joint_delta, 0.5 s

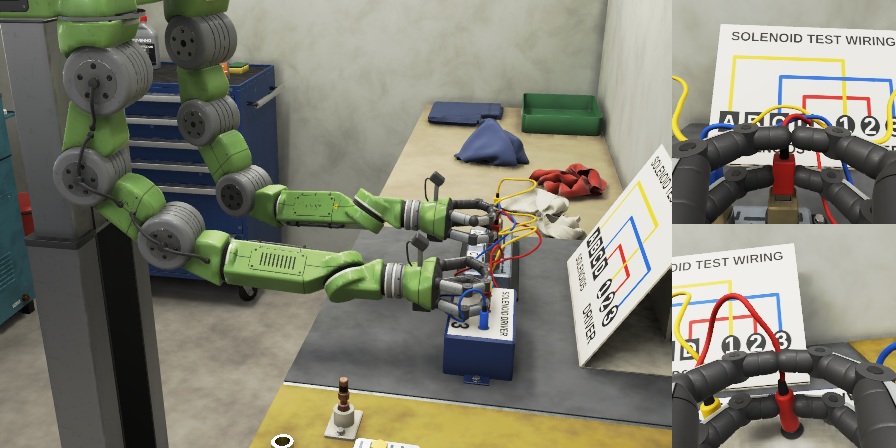R joints -5 -17 53 48 38 10 51, 707 -164 112, 100 0 1, 0 -100 -8, 0, tips 18 -9 129, 18 2 129, -18 13 128, -18 -10 128. L joints -18 1 16 81 -56 -23 157, 707 73 135, 100 -1 -3, -1 -100 1, 0, tips 18 12 129, 18 -3 128, -18 -13 134, -18 14 134. Torso joints 748. Base. Camera 709 -1334 682, -21 91 -37, 98 22 -1

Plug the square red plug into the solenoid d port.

R501538424524459506538501t501521483i500469469m500470476r500531473 L501528450488423515574500t500479484i500527473m500541460r500459459 T499 B500500500
